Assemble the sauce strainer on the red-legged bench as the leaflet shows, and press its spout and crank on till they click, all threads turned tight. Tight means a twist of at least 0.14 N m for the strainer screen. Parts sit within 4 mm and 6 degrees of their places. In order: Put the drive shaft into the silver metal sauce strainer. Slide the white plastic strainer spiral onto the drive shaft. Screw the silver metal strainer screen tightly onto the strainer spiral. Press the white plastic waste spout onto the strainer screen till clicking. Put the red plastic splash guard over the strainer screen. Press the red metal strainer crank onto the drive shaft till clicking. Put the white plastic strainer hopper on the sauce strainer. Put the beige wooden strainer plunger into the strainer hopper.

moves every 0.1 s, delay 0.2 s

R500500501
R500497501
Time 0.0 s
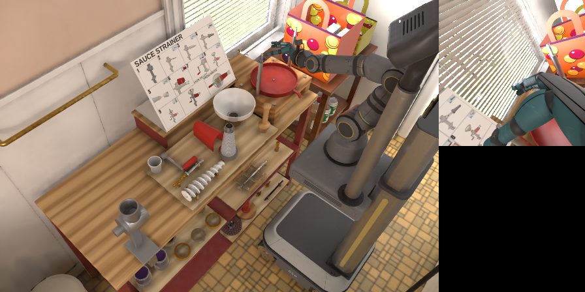C551 R551722554407523527532521592081t513490603i518589604m503590605e632677460

R500491501e500491500
R500481501e500482499
R500471501e500474499
R500465501e500471498
R499465501e500470498
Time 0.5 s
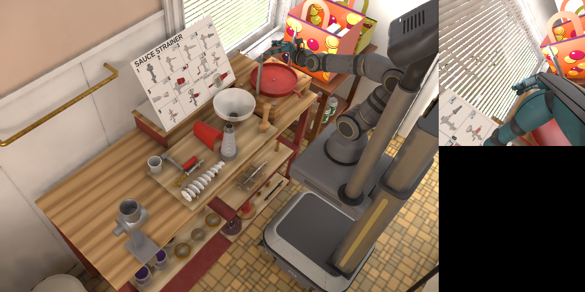C551 R551720554407523527532521592081t513490603i518589604m503590605e632676460

R499469501e500470500
R499476501e499469503
hold
hold
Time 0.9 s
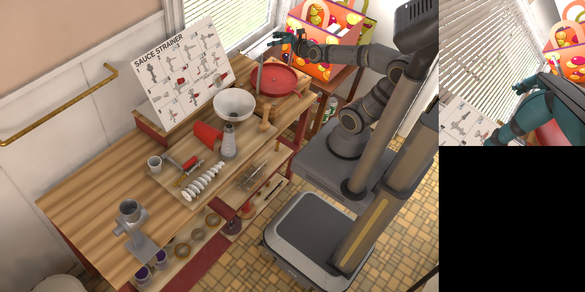C551 R551710554407523527532521592081t513490603i518589604m503590605e633667460

hold
hold
hold
B500501500
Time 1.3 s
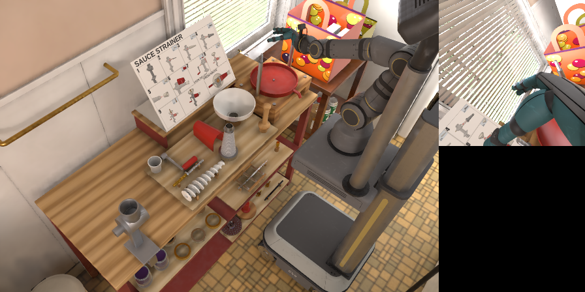C551 R551706554407523527532521592081t513490603i518589604m503590605e632662461

R500500501 B498506500
B496514500
B493523500
B491531500
B489540500
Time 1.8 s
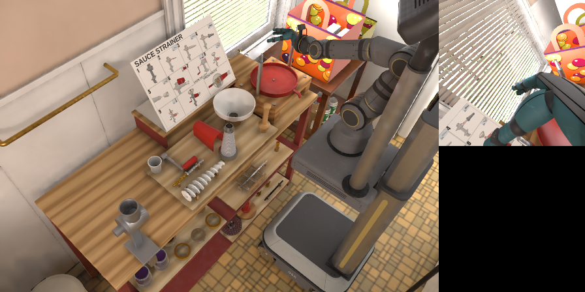C551 R551706552407523527532521592081t513490603i518589604m503590605e631662458

B487547500
B485554500
B483560500
B482565500
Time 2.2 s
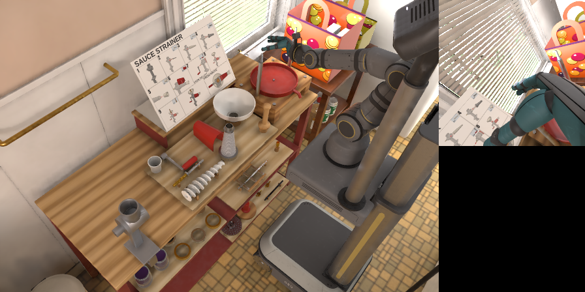C551 R544706538407523527532521592081t513490603i518589604m503590605e625662445

B481569500
B480572500
B479574500
B479574500
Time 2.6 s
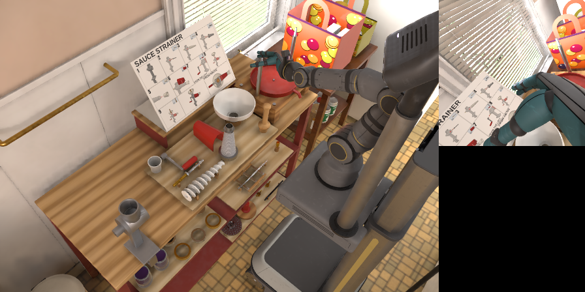C551 R532706515407523527532521592081t513490603i518589604m503590605e613662421

B479574500
B480573500
B480571500
B481567500
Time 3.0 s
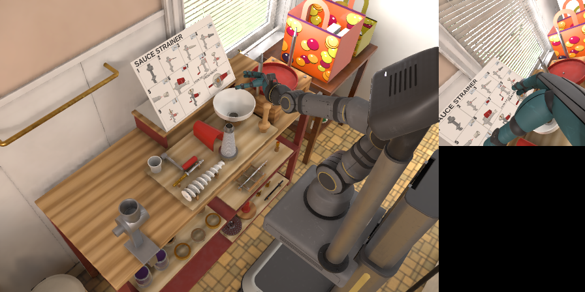C551 R519706487407523527532521592081t513490603i518589604m503590605e600662394

B482562500
B484557500
B486551500
B488544500
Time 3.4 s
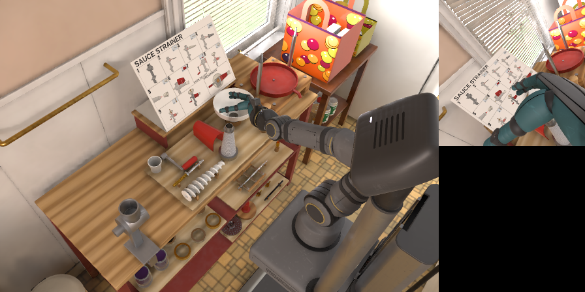C551 R507706462407523527532521592081t513490603i518589604m503590605e588662369

B490536500
B492528500
B495519500
B497510500
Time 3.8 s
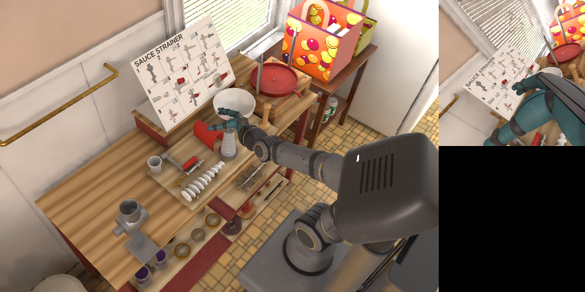C551 R498706445407523527532521592081t513490603i518589604m503590605e579662352

hold
hold
hold
hold
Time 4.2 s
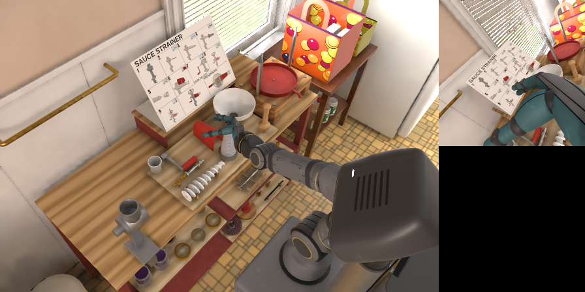C551 R496706440407523527532521592081t513490603i518589604m503590605e577662347

hold
R498501501501499498500
R495504503503498495500
R491508504506496490500e493497510
R486514506509493484500e488495517
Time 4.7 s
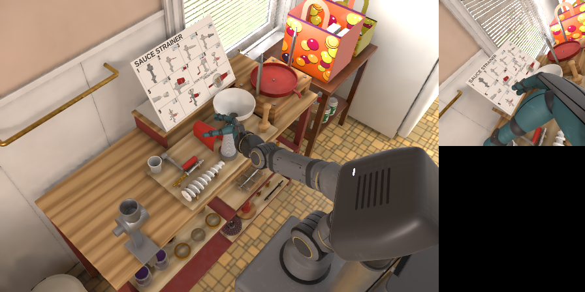C551 R496706440407523527532521592081t513490603i518589604m503590605e577662347

R480520507513490477500e484494523
R476527509517488470500e478493529
R472534510520485465500e473494534
R470540511523483460500e468496537
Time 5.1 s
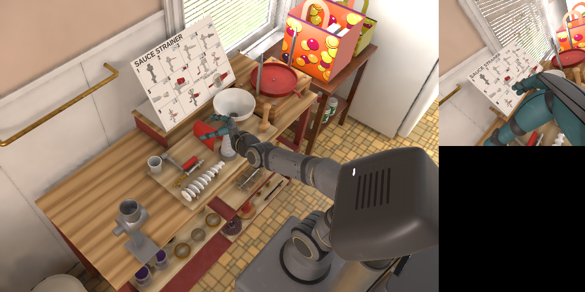C551 R493710441409533524529509595081t513490603i518589604m503590605e574660351

R469547511525481456500
R470552511526480454500
R472557510526479452500
R475559509526478452500
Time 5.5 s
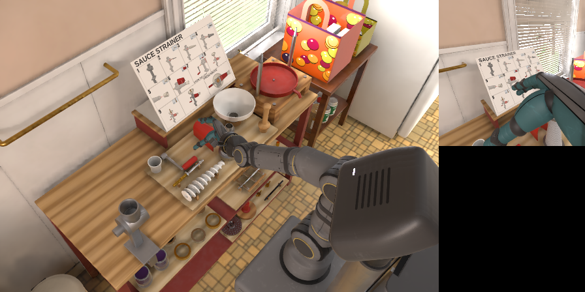C551 R485721444423561521511480597081t513490603i518589604m503590605e565659361

R478560508526478452500
R482558506524478454500
R486555505522479457500
R490549504519481461500
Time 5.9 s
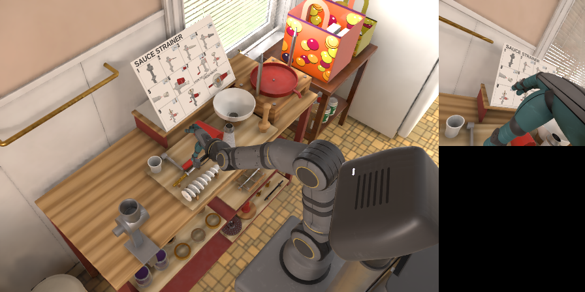C551 R478739447454584528475458587081t513490603i518589604m503590605e553661373

R493542503516484467500
R495533502513487474500e477513513
R497523501509491481500e484510510
R498514500
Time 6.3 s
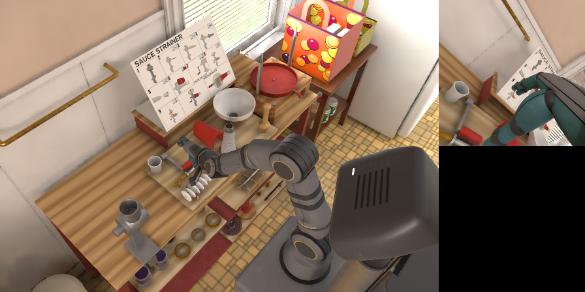C551 R475754449484590540441459570081t513490603i518589604m503590605e542666380

R500507500503497494500
hold
hold
R500500501
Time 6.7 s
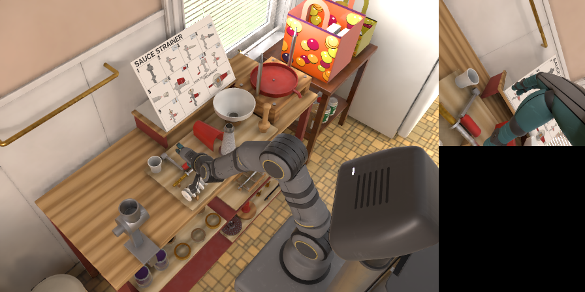C551 R474760449496588546430464562081t513490603i518589604m503590605e538668382

hold
hold
R498504499t500506501i500494501m500494500
R494510497t500511501i500489501m500488500
R493512496t500511501i500488501m500488500
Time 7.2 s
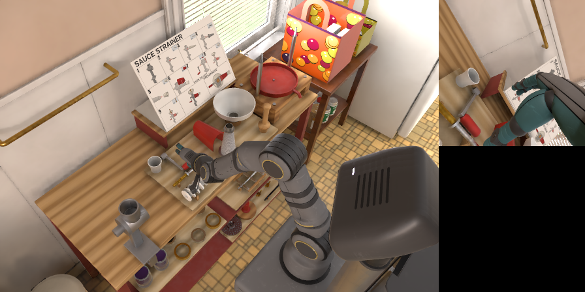C551 R474761449496588547429464561081t513490603i518589604m503589605e538668383

R494510497t500512500i500489500m500488500
Rt500511500i500489500m500488500
Rt500512500i500489500m500488500
Rt500513500i500489500m500488500
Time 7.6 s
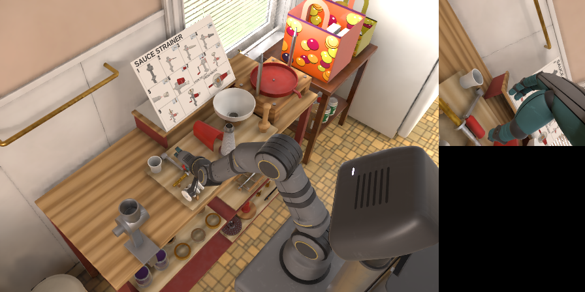C551 R473764448496588547429464561059t513503605i518574606m503575605e536670384

Rt500511500i500488500m500488500
R501500501t500510500i500494500m500495500
Rt500503500i500494500m500495500 B500499500
Rt500503500m500497500 B499489500
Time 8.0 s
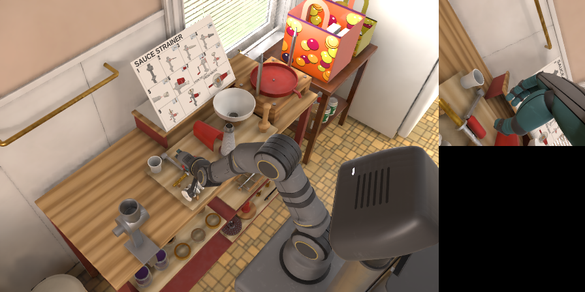C551 R472764448496588547429464561031t513517605i518560606m503560605e535670384

Rt500504499i500495499m500497499 B499473500
Rt501516496i500489497m500494498 B498458500
Rt500504499i500497499m500498499 B498451500
Rt501509497i500494498m500496499 B498454500
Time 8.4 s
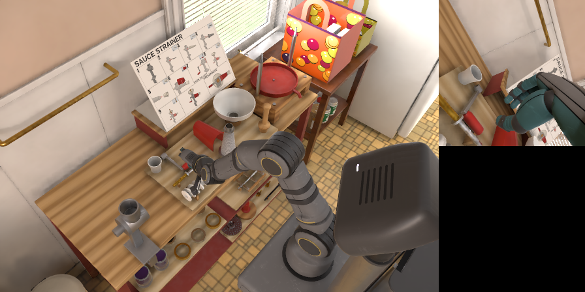C551 R477764452496588547429464561021t513522604i518555605m504557605e538670387

Rt499493502i500506501m500502501 B499467500
B499485499
Ri500506502
hold
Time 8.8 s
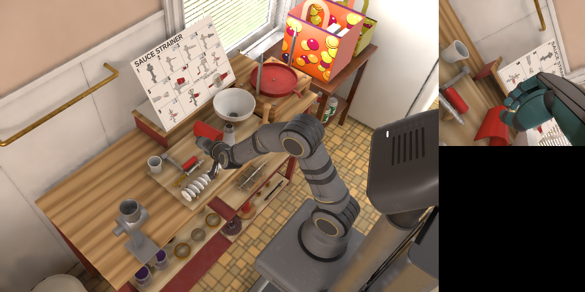C551 R489764465496588547429464561013t513528603i518552604m504554604e550670399

hold
hold
R494511497
R487523493
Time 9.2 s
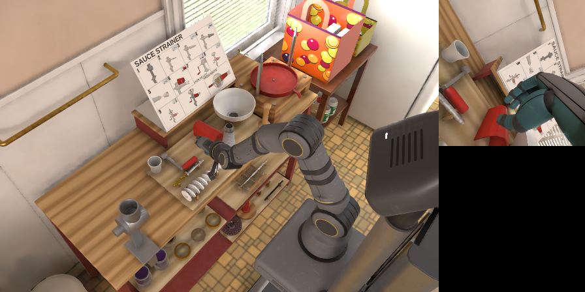C551 R488764464496588547429464561021t512523605i518556606m503556605e551670400

R477541488500501500500
R471553485
R473555488
R478549493
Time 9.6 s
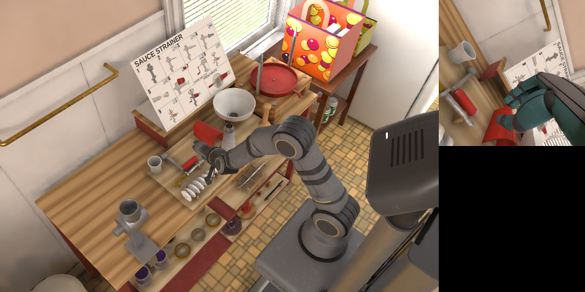C551 R485771462496588547430464561021t512523605i518556606m503556605e547673401

R487534498
R493519499499500501500
R498508500
hold
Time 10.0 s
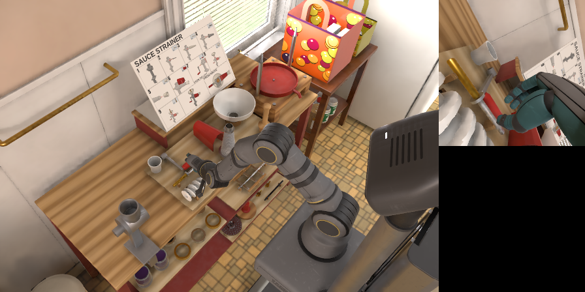C551 R478785460497588547430464562021t512523605i518556606m503556605e537684405

hold
R500500501500500500500
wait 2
R500504503
R500509505
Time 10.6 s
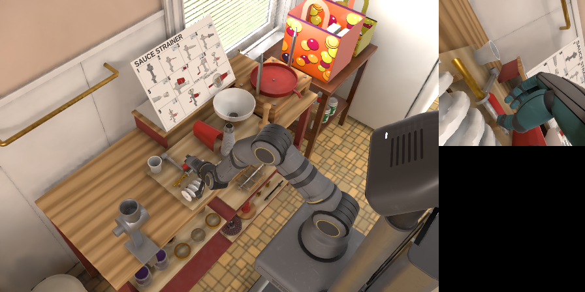C551 R478786460496588546430464562021t512523605i518556606m504556605e536686406

R500515508
R500518510
R500518510
R500515509
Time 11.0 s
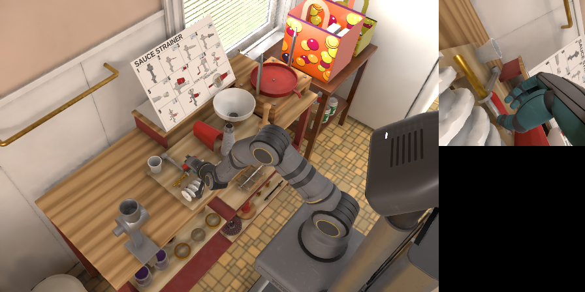C551 R478789461496588546430464562021t512523605i518556606m503556605e535687407

R500510506
hold
hold
hold
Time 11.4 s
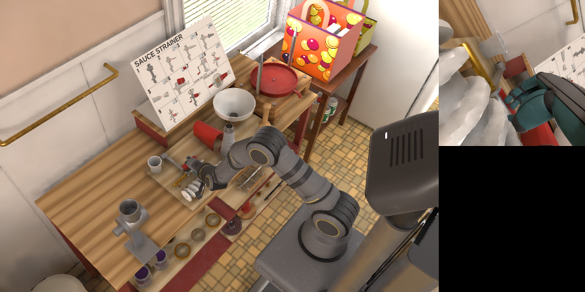C551 R477793464496588546430464562021t512523605i518556606m503556605e533692409

hold
Rt501504500i500496500m500498500
Rt501506500i500494500m500496500
Ri500494500m500496500
Rt500505500i500494500m500495500
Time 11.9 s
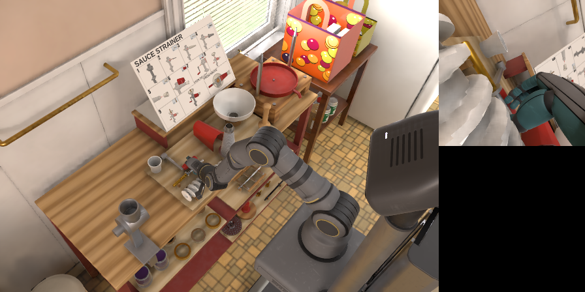C551 R477793464496588547430464562018t512524605i518554606m504555605e533692409

Rt500505500i500494500m500495500
Rt500505500i500493500m500495500
Rt500500499i500498499m500495500
Rt500504498i500495498m500500499
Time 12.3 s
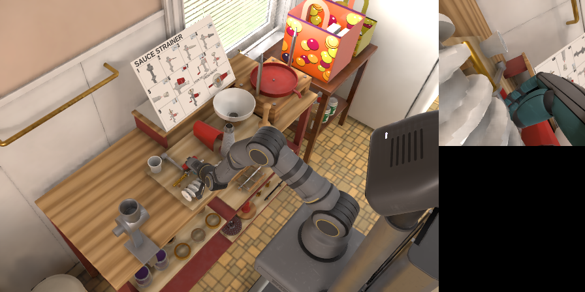C551 R477793464496588547430464562007t513529605i518548606m504549605e533692409

Rt501509497i499494497m500499499
Rt501513496i499492497m500499498
Rt501511497m500498499
Rm500497499
hold
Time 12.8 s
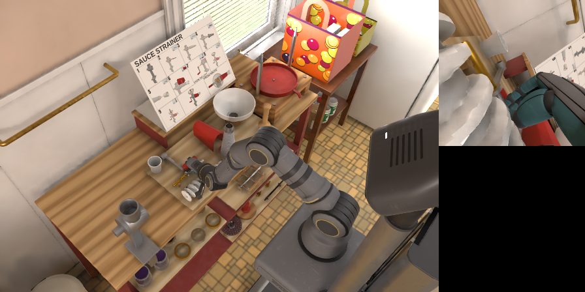C551 R477794464496588547430464562005t513530605i518547606m503549605e533692409

hold
hold
hold
R501499501
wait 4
R500497501t501514495i499490496m500496498
R500495500t501515495i499489496
R500492500
R500490500
R500489500
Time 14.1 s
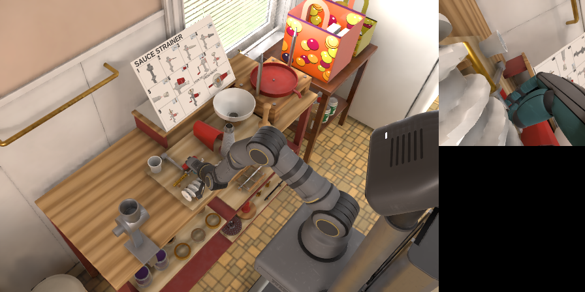C551 R477793464496588547430464562005t512530604i517547606m503548605e533692409

R500490501
hold
R501495501
hold
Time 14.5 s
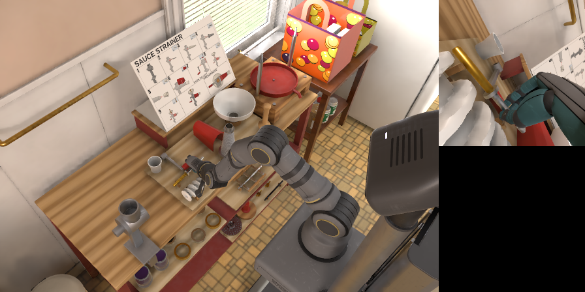C551 R477790464496588547430464562005t512530605i517547606m503548604e534690408

hold
hold
hold
R500492500
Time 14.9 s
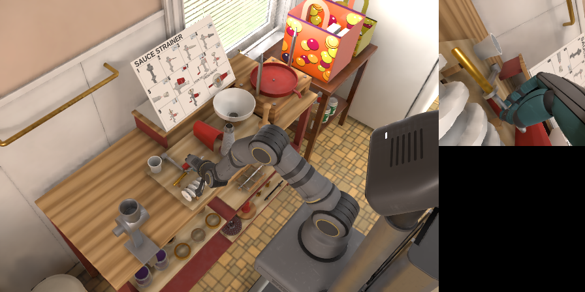C551 R478789464496588547430464562005t512530605i517547606m503548604e535689408

R499483498
R497473489500500502500
R494467478500499504500
R489464464500499506500
R486464454500499507500
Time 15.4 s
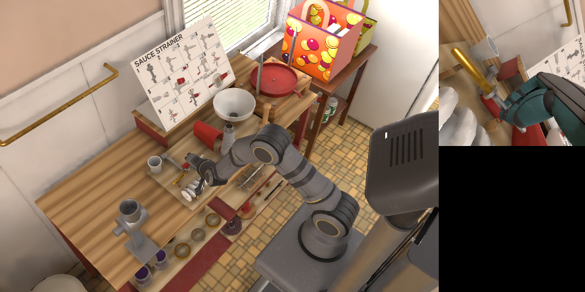C551 R477786463496588547430464562005t512530605i517547606m503548604e536687407

R484464448500499508500
R483464445500499509500
R482464444500499509500
R483464444500499509500
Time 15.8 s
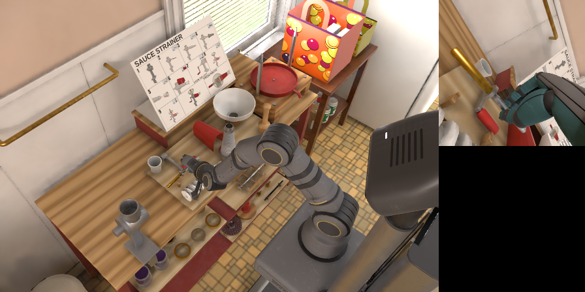C551 R473776452490588547432459561005t512530605i517546606m503548604e539679400

R483466446500499508500
R484470451500500507500
R484478459500500505500
R485486469
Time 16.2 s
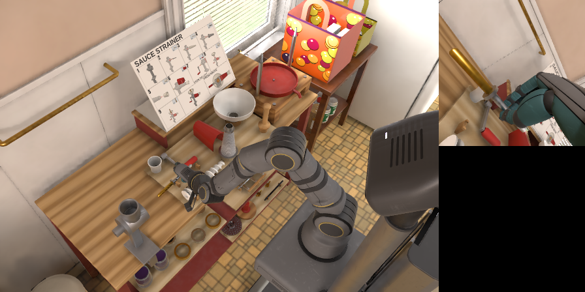C551 R468765435481586547436453561005t512530605i517546606m503548604e542673392

R489493480500500502500
hold
hold
hold
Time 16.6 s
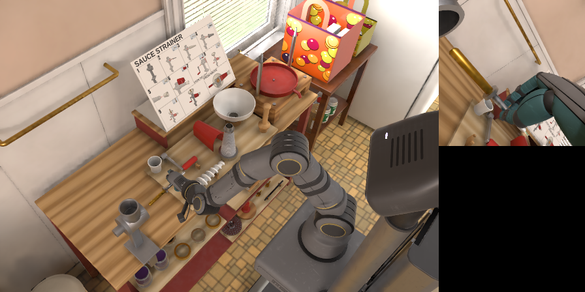C551 R463760424478585547438450560005t512530605i517546606m503548604e543672388

Rt503516494m501497499
hold
R500499500
R496499497
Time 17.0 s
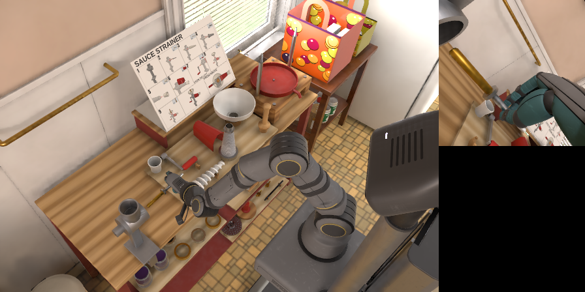C551 R463759423477585547438450560005t512530605i517546606m503548604e542672387

R492499492499501501500
R486499485499502501500e491507500
R481499479499503501500
R476499473
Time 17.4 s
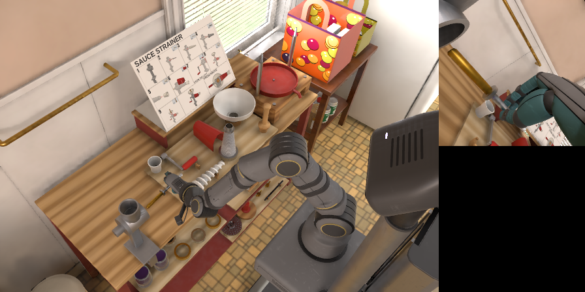C551 R462759422477585547438450560005t512530605i517546606m504549605e542672387

R473499470
R474499470
R477499474
R481500478
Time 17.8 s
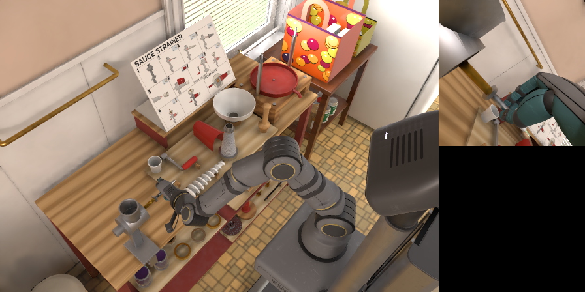C551 R455759415478585547440450562005t512530605i517546606m504549605e538675386

R485500482
R487500485499499501500
R488500487498499501500
R491499490496497504500
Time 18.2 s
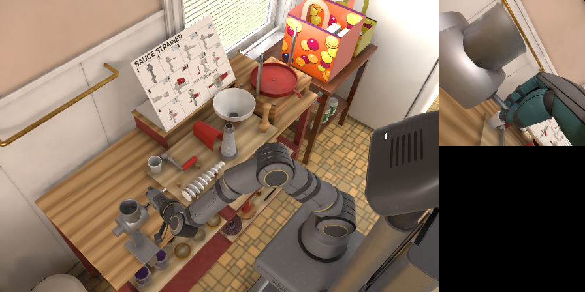C551 R449759408478585547440450563005t512530605i517546606m504549605e534679384

R493499493494495506500
R496499495492493509500
R498499497490492511500
R499499498490492510500
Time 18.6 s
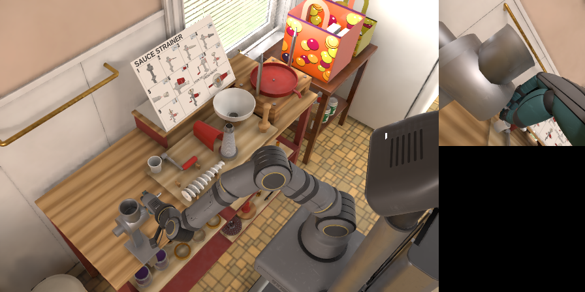C551 R446760404475586544440450563005t512530605i517547606m504549605e533680383

R499499499491493509500
Rt504515495
hold
hold
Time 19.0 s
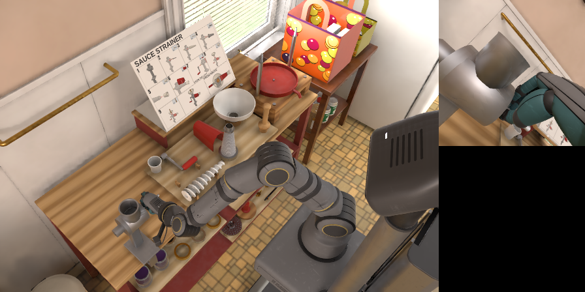C551 R444760403463587534440450563005t512530604i517547606m504549605e535678385

hold
hold
Rt503512496i500492497m500497499
Rt501504499i500497499m500499500
Rt500499500i500501500m500501500
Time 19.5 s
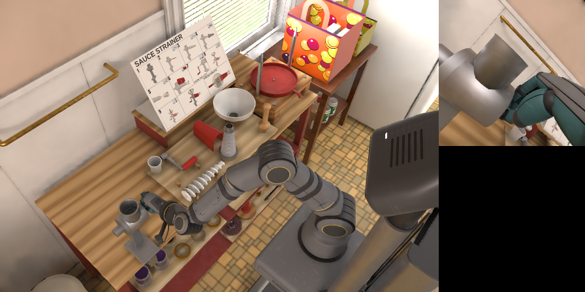C551 R444760402460587530440450563005t513530605i517547606m504549605e535677386

Rt500499500i499501500m500501500
Rt500498500i500502500m500502500
Rt500498500i500502500m500503500
Rt500495500i500507500m500506500
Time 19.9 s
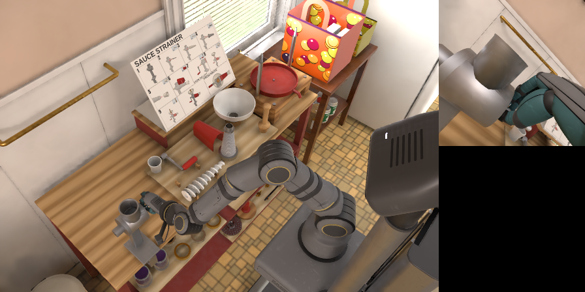C551 R444760402460586530440450563009t512528605i517548606m504550605e535677386

Rt500495499i500508499m500506500
Ri500506499m500503500
hold
hold
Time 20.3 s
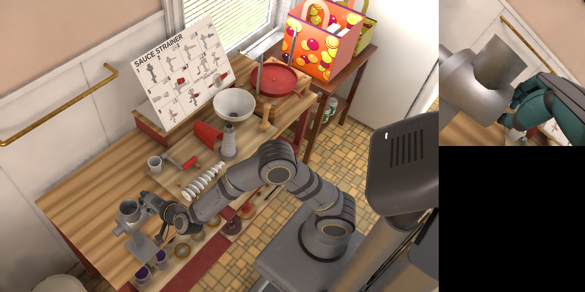C551 R444760402460586530440450563019t512524605i517555606m504556605e535677386

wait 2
R508499508
R515498517
R526500530499498501500
R533502539499497501500
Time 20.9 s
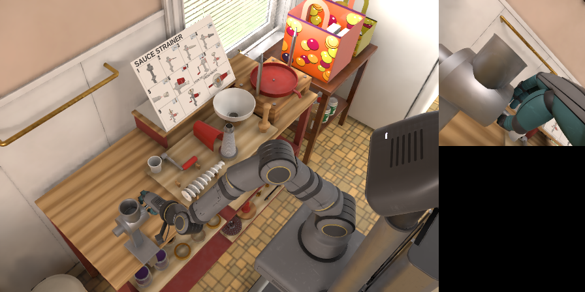C551 R445760403460586530440450563021t512523604i517556605m504556605e536677386

R535505540499496501500
R531505535499496501500
R522504524
hold
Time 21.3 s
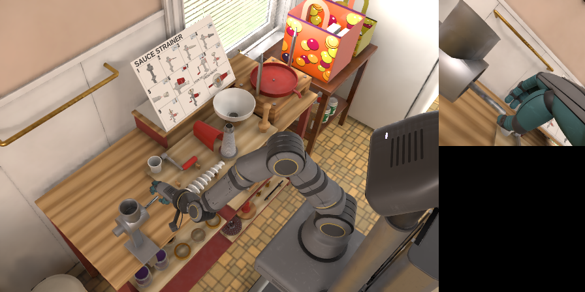C551 R453760413458586529439450561021t512523604i517556605m504556605e541674389

hold
hold
hold
hold
